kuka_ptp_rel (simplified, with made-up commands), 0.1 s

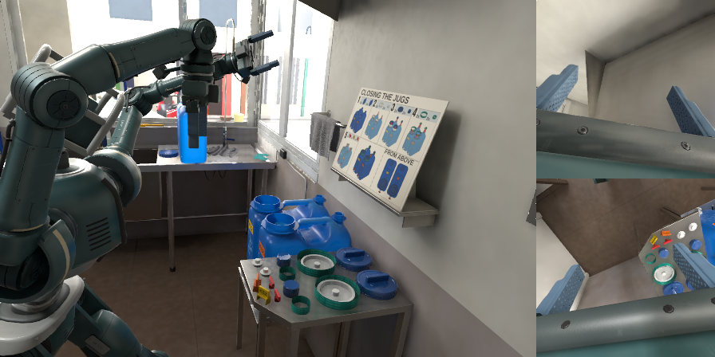R joints 162 2 -127 62 -16 108 -134, 352 -24 1316, 0 0 -100, 0 100 0, 110. L joints 2 129 19 80 34 8 42, 524 419 1524, 91 -21 37, -17 61 77, 110. Torso joints 345. Base. Camera 472 -789 1482, 5 95 -32, 100 -3 6

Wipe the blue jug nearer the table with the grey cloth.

R: PTP_REL {A1 0.00, A2 -0.07, A3 0.02, A4 -0.32, A5 0.01, A6 0.25, A7 -0.04}
L: PTP_REL {A1 -0.37, A2 1.18, A3 -0.94, A4 -1.62, A5 -6.45, A6 5.05, A7 -2.20}
SET_torso({t1 -1.2})
